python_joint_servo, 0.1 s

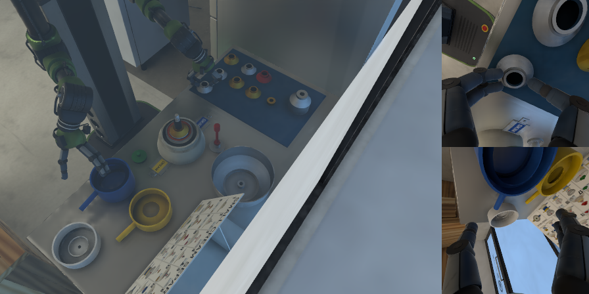R joints 21 -15 127 -37 -100 -46, 396 -435 944, 54 -36 -76, 80 51 32, 126, tips 0 -75 146, 12 74 147, -12 74 147. L joints -19 -19 110 -31 -64 -128, 392 168 800, 1 0 -100, 89 45 1, 36, tips 0 27 130, 12 -26 131, -12 -26 131. Torso joints 677. Base. Camera 1004 -580 1844, -31 44 -85, 81 58 1
right.servo_j([0.373, -0.266, 2.211, -0.650, -1.744, -0.801])
right.gripper.move(0.126)
right.move_thumb(0.000, -0.075, 0.146)
right.move_index(0.012, 0.074, 0.147)
right.move_middle(-0.012, 0.074, 0.147)
left.servo_j([-0.330, -0.324, 1.921, -0.536, -1.117, -2.226])
left.gripper.move(0.036)
left.move_thumb(0.000, 0.027, 0.130)
left.move_index(0.012, -0.026, 0.131)
left.move_middle(-0.012, -0.026, 0.131)
torso.move(0.677)
base.move(0.000, 0.000, 0.000)

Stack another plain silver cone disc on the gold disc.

left.servo_j([-0.330, -0.325, 1.922, -0.536, -1.117, -2.226])
left.gripper.move(0.026)
left.move_thumb(0.000, 0.022, 0.130)
left.move_index(0.012, -0.021, 0.131)
left.move_middle(-0.012, -0.021, 0.131)
